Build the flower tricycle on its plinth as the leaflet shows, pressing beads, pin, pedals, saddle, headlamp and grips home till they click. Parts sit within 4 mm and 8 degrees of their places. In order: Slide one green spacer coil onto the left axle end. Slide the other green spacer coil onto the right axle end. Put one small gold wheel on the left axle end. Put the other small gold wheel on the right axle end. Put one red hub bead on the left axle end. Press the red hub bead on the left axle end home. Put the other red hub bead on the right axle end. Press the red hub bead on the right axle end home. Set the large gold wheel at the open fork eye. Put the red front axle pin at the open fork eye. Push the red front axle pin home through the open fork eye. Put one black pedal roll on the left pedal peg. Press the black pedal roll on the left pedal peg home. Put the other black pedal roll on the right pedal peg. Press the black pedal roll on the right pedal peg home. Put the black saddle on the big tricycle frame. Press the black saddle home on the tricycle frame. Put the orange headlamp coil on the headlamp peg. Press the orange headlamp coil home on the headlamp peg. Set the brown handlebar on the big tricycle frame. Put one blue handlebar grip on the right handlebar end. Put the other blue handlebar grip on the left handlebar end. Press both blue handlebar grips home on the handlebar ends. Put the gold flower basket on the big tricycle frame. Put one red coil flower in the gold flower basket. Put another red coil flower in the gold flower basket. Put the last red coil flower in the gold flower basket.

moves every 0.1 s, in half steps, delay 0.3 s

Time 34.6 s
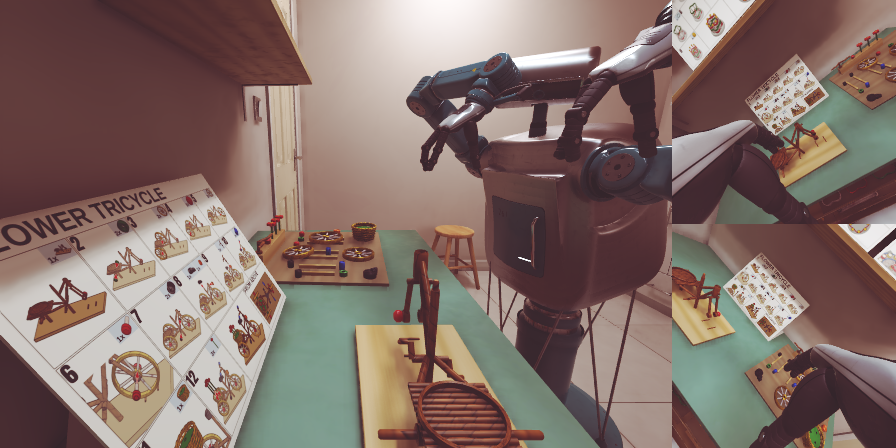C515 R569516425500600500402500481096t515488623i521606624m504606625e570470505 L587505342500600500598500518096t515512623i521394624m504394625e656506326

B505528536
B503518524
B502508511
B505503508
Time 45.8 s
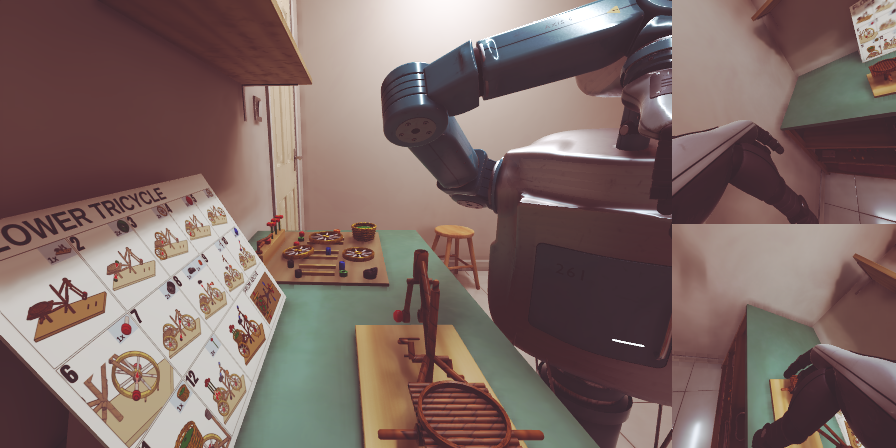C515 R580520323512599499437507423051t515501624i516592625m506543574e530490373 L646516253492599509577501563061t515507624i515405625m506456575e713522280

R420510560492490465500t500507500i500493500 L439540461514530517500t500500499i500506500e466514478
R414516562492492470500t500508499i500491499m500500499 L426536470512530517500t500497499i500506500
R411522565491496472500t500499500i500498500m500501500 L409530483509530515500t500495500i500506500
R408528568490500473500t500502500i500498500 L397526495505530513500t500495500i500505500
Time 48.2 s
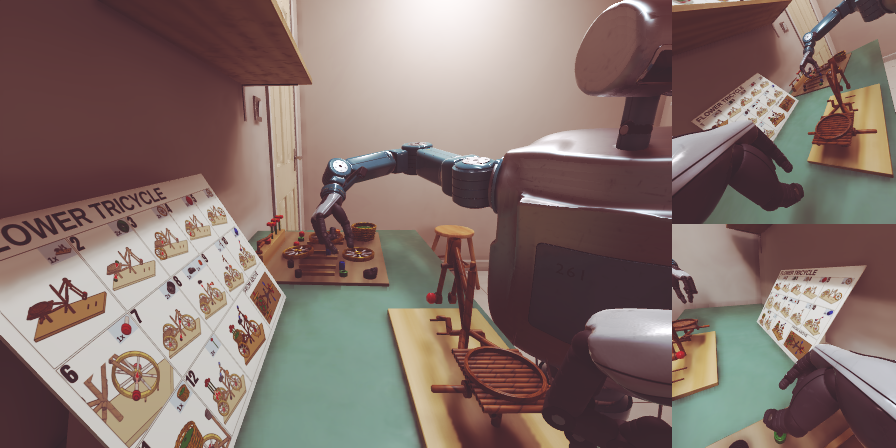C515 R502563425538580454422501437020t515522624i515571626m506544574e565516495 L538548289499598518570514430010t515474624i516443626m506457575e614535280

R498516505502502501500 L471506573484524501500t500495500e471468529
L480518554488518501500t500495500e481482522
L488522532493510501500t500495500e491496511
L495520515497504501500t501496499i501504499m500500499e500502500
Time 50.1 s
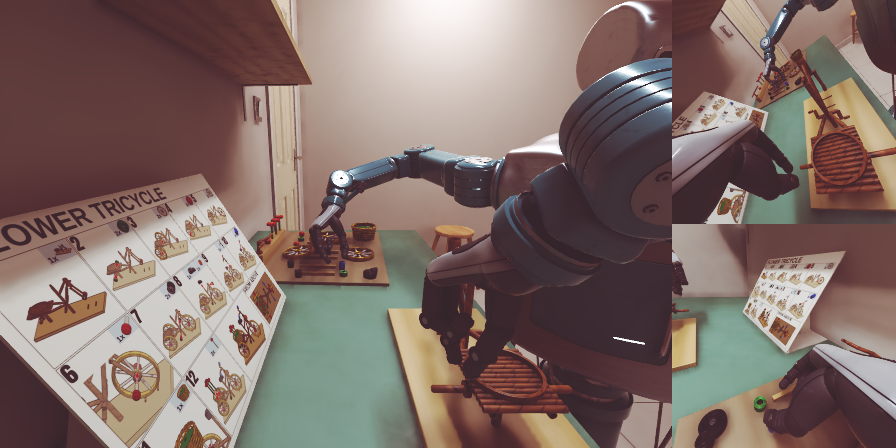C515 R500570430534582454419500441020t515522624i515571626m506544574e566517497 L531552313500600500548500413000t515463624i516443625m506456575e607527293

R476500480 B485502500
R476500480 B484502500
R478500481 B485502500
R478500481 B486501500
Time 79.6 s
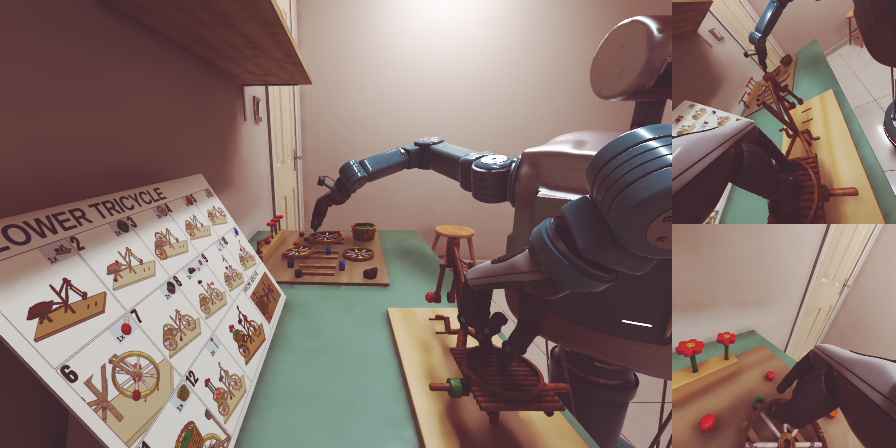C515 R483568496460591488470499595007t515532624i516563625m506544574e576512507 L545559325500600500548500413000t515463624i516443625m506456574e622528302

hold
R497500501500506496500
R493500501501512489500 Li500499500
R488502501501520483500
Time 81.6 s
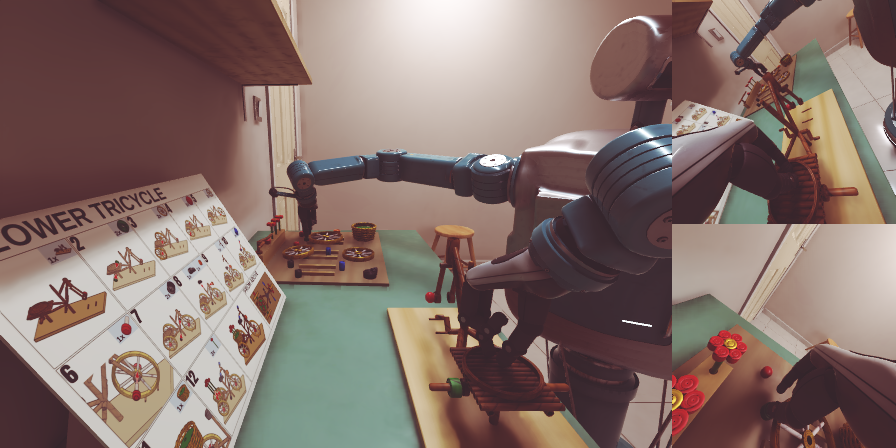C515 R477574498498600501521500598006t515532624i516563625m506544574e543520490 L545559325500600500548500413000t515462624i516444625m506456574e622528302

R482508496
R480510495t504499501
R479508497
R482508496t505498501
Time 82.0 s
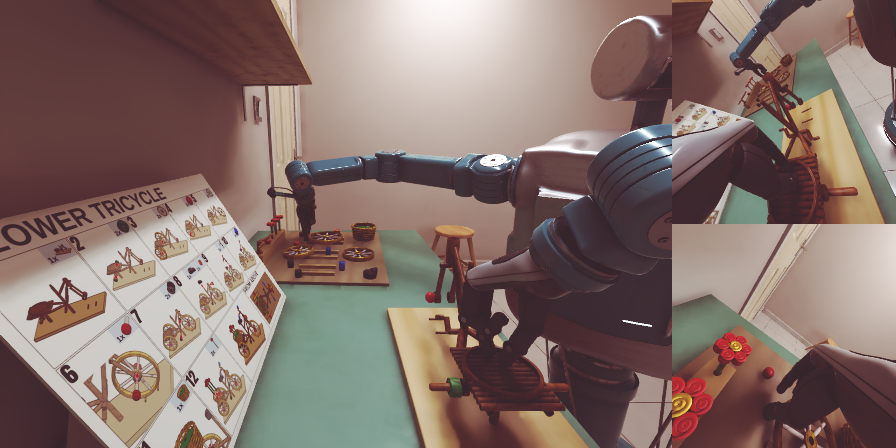C515 R476574498499600500522500598005t512533624i516563625m506544574e541521489 L545559325500600500548500413000t515463624i516444625m506456574e622528302

R486508498
Rt501500500
R497498501t499500500
hold
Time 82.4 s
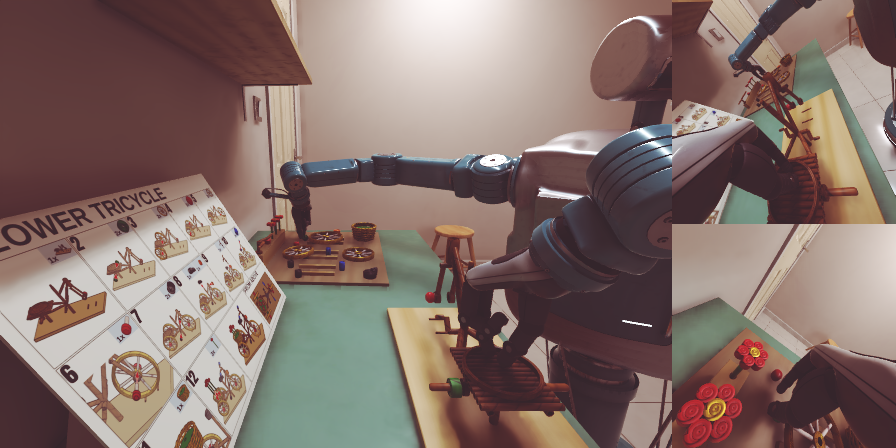C515 R472575497500600500522500598006t516532625i516563625m506544574e538523486 L545559325500600500548500413000t515463624i516444625m506456574e622528302

R498500499t498500500
hold
hold
hold
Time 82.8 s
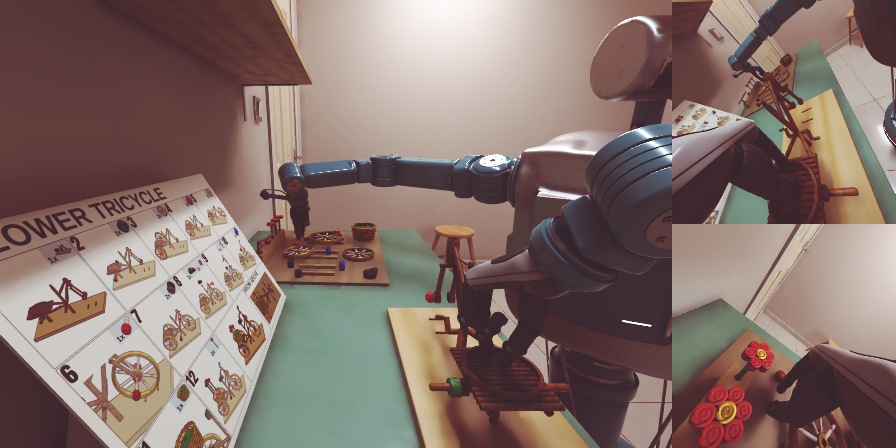C515 R471575497499600501522499598006t516532625i516563625m506544574e538523485 L545559325500600500548500413000t515463624i516444625m506456574e622528302

hold
hold
hold
Lt499500500
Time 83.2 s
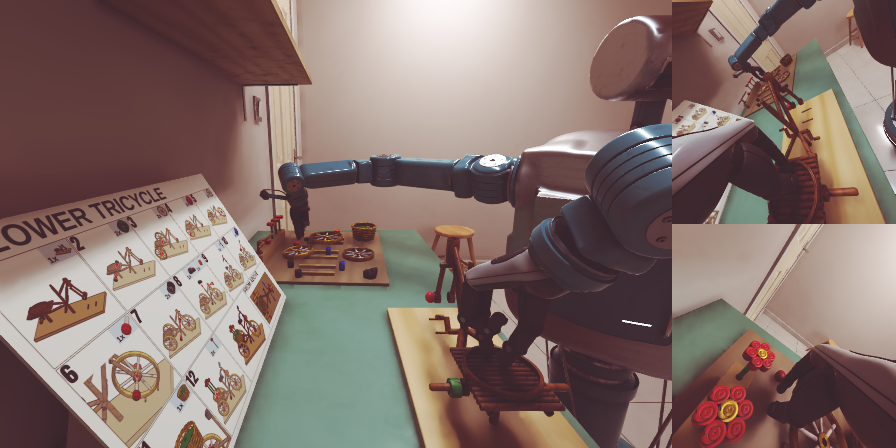C515 R471575497499600501521499598007t515532625i516563625m506544574e538523485 L545559325500600500548500413000t515463624i516444625m506456574e622528302

hold
hold
hold
hold
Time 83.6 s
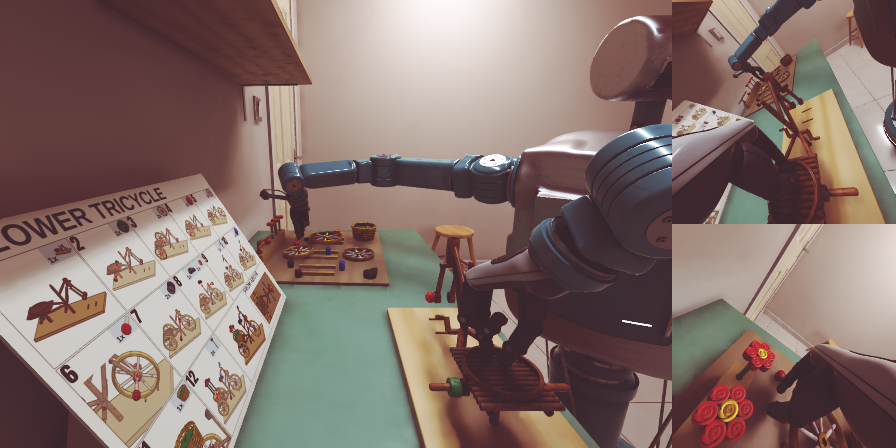C515 R471575497499600501521499598007t515532625i516563625m506544574e538523485 L545559325500600500548500413000t515463624i516444625m506456574e622528302

hold
hold
hold
hold
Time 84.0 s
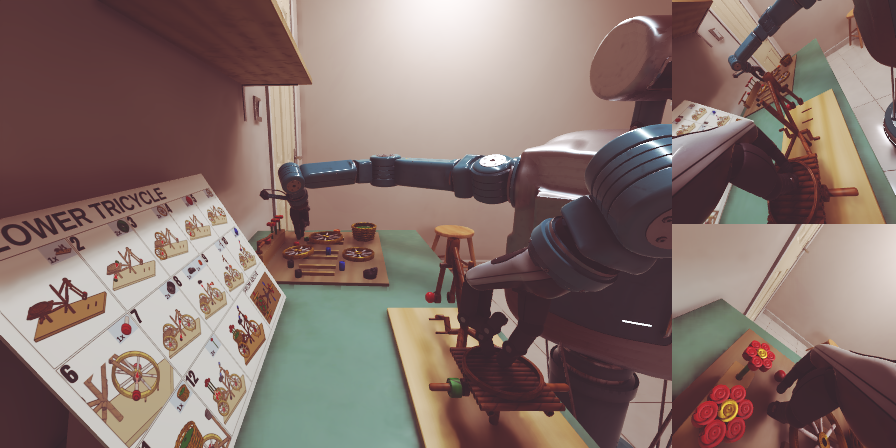C515 R471575497499600501521499598007t515532625i516563625m506544574e538523485 L545559325500600500548500413000t515463624i516444625m506456574e622528302

Lt499499501
hold
hold
R500500500
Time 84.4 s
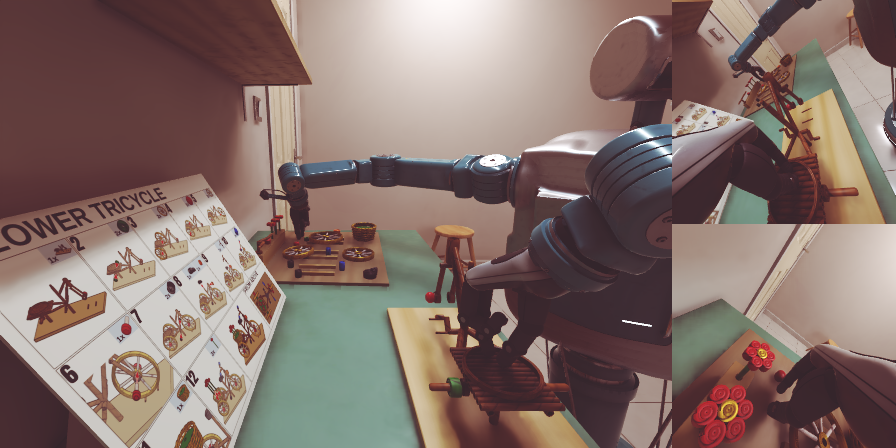C515 R471575497499600501521499598007t515532625i516563625m506544574e538523485 L545559325500600500548500413000t515463624i516444625m506456574e622528302

hold
R500496500 Lt500501499
R500490500
R504486502
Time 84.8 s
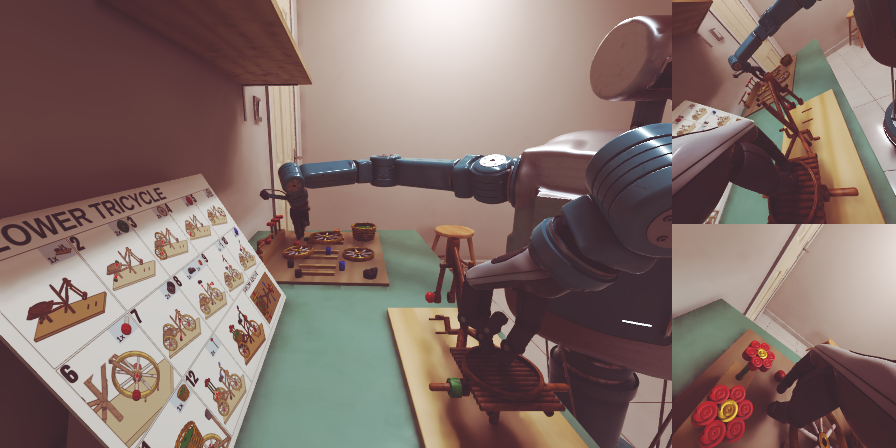C515 R471575497499600501521499598007t515532625i516563625m506544574e538523485 L545559325500600500548500413000t515462625i516444625m506456574e622528302

R513486501
R521488503
R526494505
R524502505
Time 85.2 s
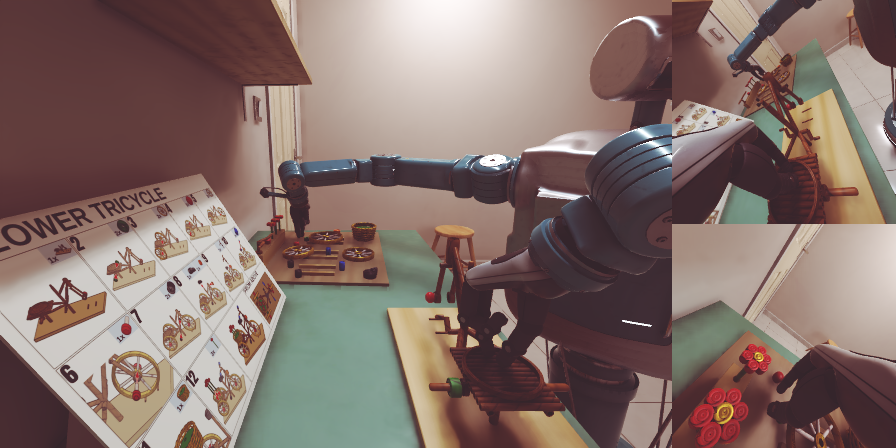C515 R471573497499600501521499598007t515532625i516563625m506544574e538523486 L545559325500600500548500413000t515463624i516444625m506456574e622528302

R516510503
R508514502
R503514499
R500512500
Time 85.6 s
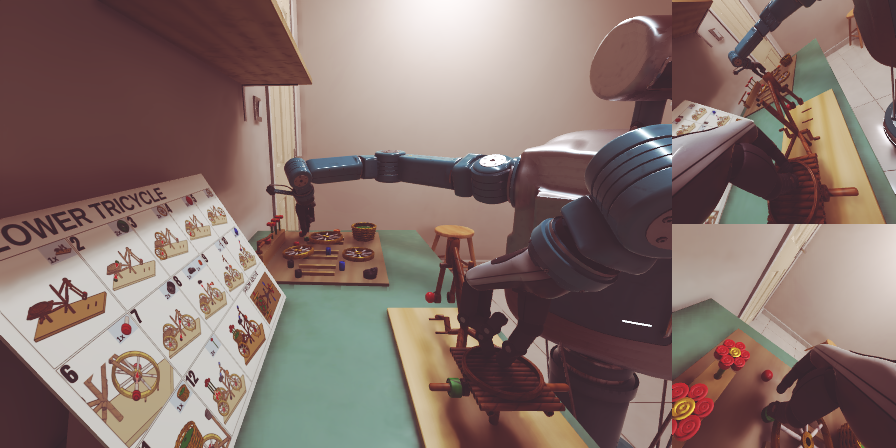C515 R476572498499600501521499598007t515532625i516563625m506544574e542520490 L545559325500600500548500413000t515463624i516444625m506456574e622528302

R500512500
hold
hold
hold
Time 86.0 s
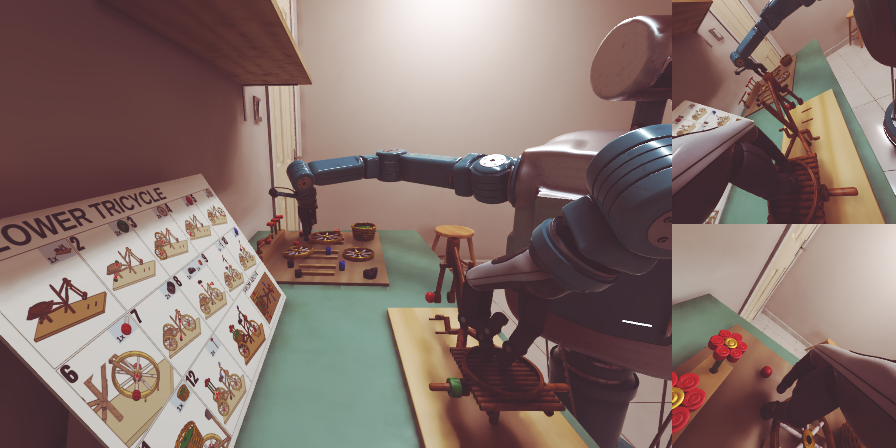C515 R477574498499600501521499598006t515532624i516563625m506544574e543520490 L545559325500600500548500413000t515463624i516444625m506456574e622528302

hold
R497510501
R496508500
R494508499
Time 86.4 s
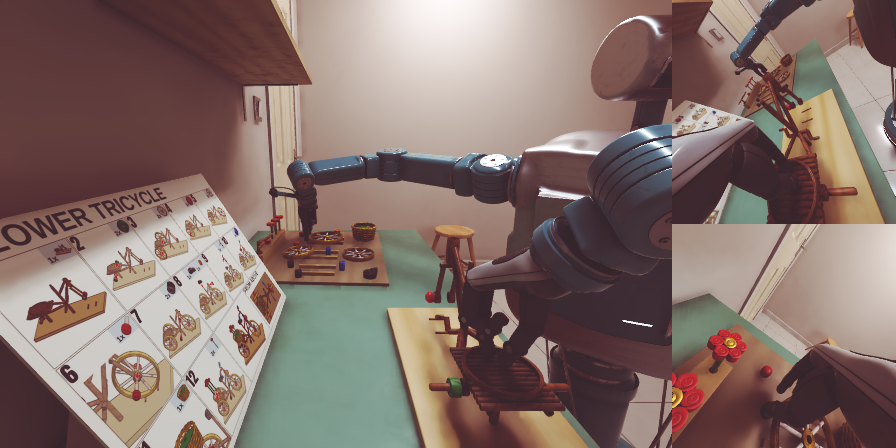C515 R477574498498600500522500598006t515532624i516563625m506544574e543520490 L545559325500600500548500413000t515463624i516444625m506456574e622528302

R494506499
R492506498
R490506498t502499500
R490506498t503499500
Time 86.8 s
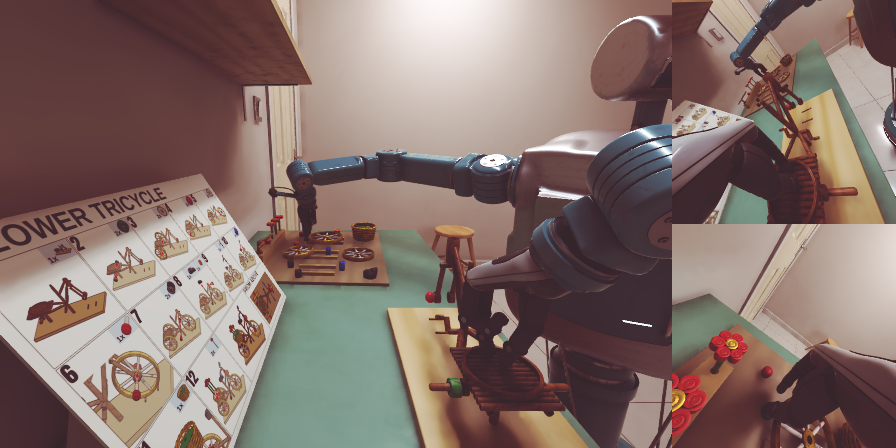C515 R477574498499600500522500598006t514533624i516563625m506544574e543520490 L545559325500600500548500413000t515463624i516444625m506456574e622528302

R490508498t504499500
R492506498
R492506498
R492506498t503498501
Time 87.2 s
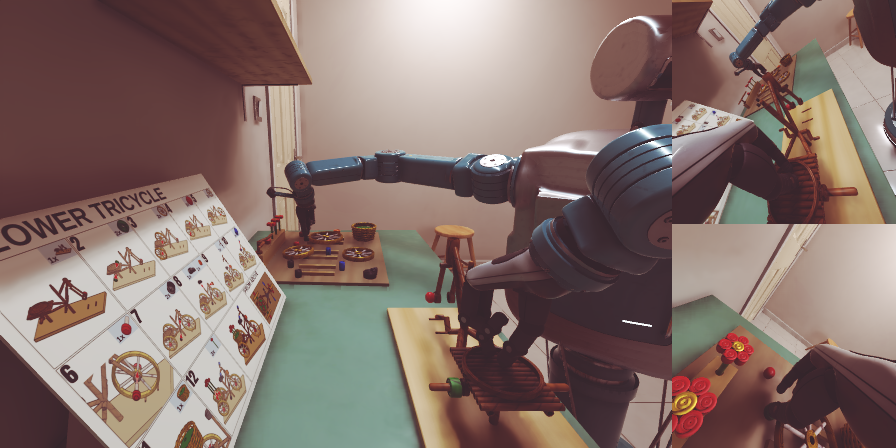C515 R476574498499600500521500598005t513533624i516563625m506544574e541521489 L545559325500600500548500413000t515463624i516444625m506456574e622528302

R492506498
Rt503498501
hold
hold
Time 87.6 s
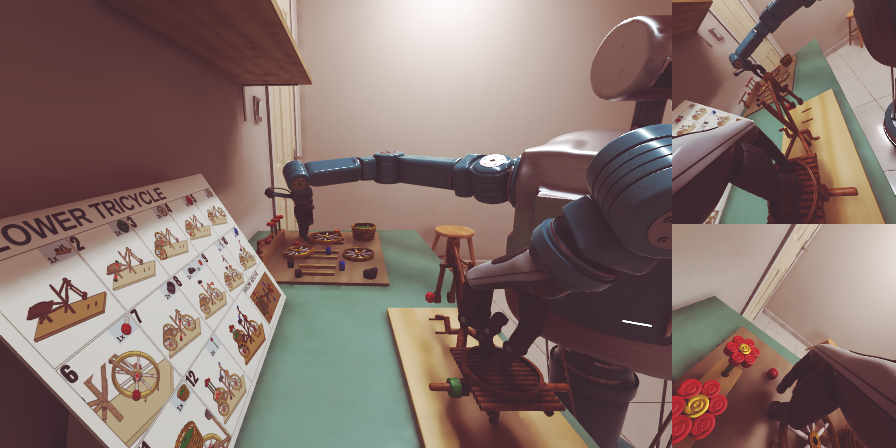C515 R474574497499600501522500598005t515533624i516563625m506544574e540521488 L545559325500600500548500413000t515463624i516444625m506456574e622528302

Rt499502500
hold
Rt498503500
Rt497504499
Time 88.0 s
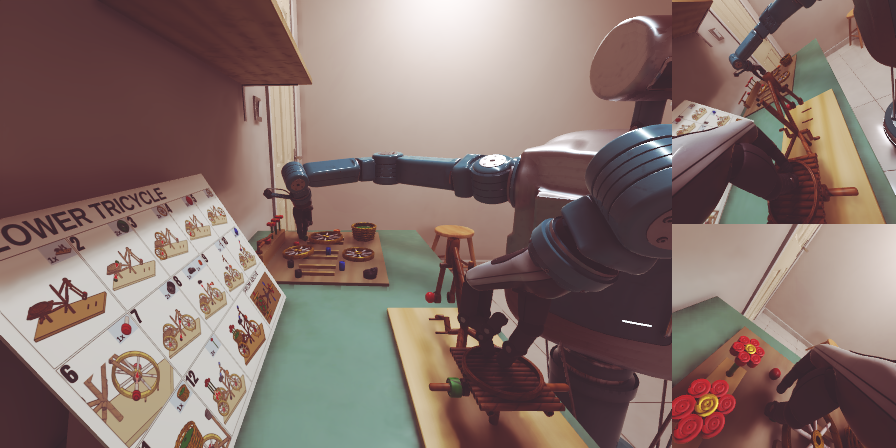C515 R474575497499600501521500598009t518530625i516563625m506544574e540522487 L545559325500600500548500413000t515463624i516444625m506456574e622528302

hold
Rt497504499
Rt497504499
Rt497504499
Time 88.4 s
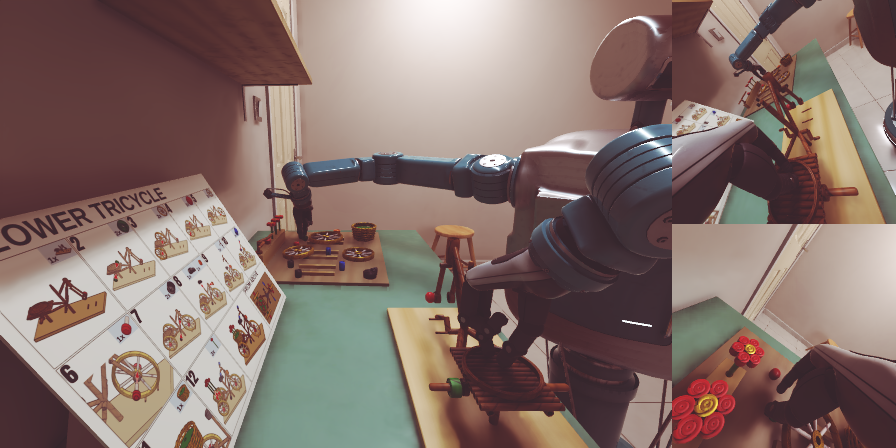C515 R474575497499600501521500598008t518530625i516563625m506544574e540522487 L545559325500600500548500413000t515463624i516444625m506456574e622528302

Rt497505499
Rt497505499 Lt501500501
hold
Rt497504499
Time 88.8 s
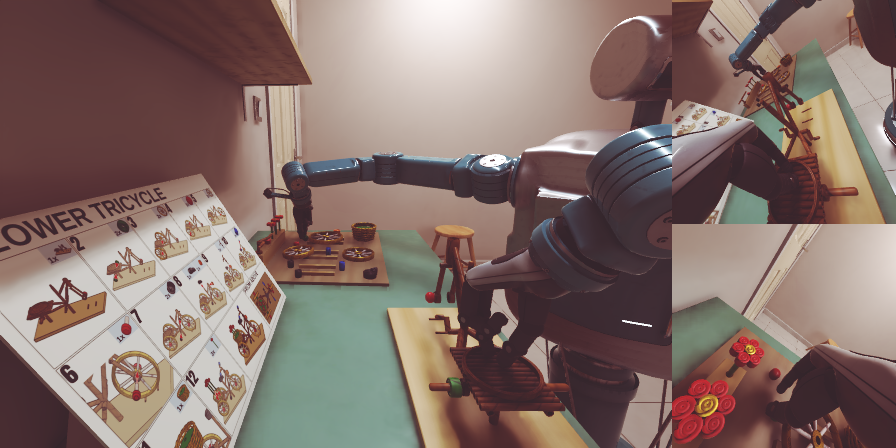C515 R473574497499600501522500598007t516531625i516563625m506544574e540522487 L545559325500600500548500413000t515463624i516444625m506456574e622528302

hold
hold
Rt500500499
hold
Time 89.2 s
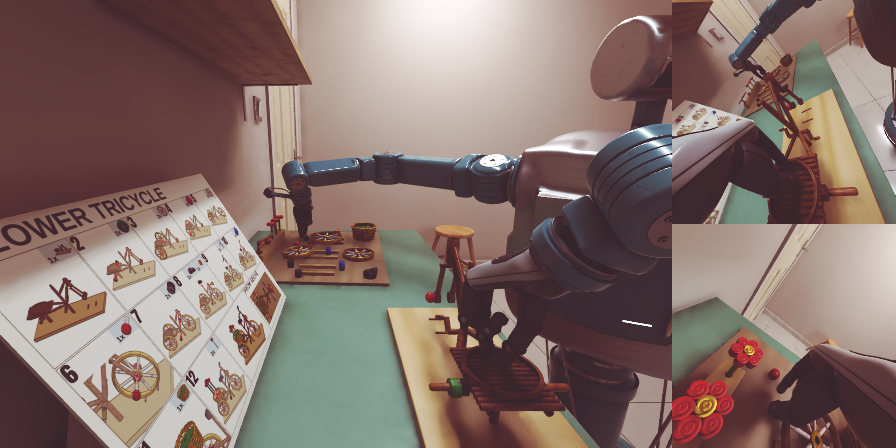C515 R474574497499600501522500598004t514534624i516563625m506544574e540522487 L545559325500600500548500413000t515462625i516444625m506456574e622528302

Rt501499500 Lt500501500
hold
Rt502499501 Lt500501499
Rt502498501
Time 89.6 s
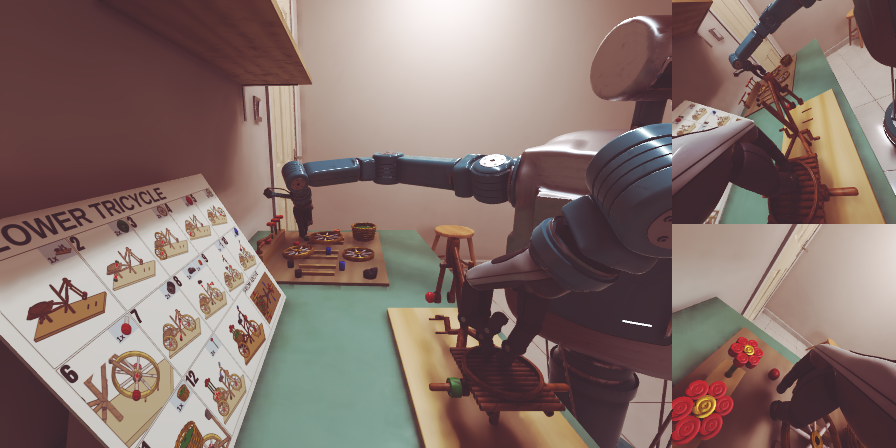C515 R474574497499600501522500598004t513535623i516563625m506544574e540522487 L545559325500600500548500413000t515462625i516444625m506456574e622528302

R498504499
Rt502498501
Rt503498501
Rt502498501 Li500499501
